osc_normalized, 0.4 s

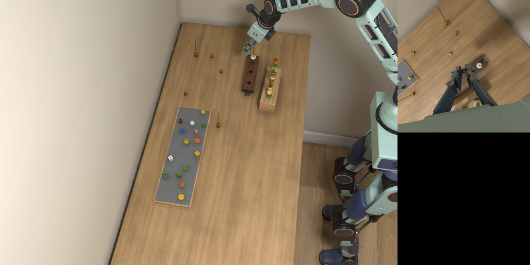R 567 -304 144, 32 -15 -94, -43 -90 0, 13. Base. Camera 483 1000 1468, 13 -55 -83, -98 -18 -3

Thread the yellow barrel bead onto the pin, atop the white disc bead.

[-0.119, -0.278, 0.003, -0.002, -0.003, -0.129, 0.84, 0.000, 0.000, 0.000]
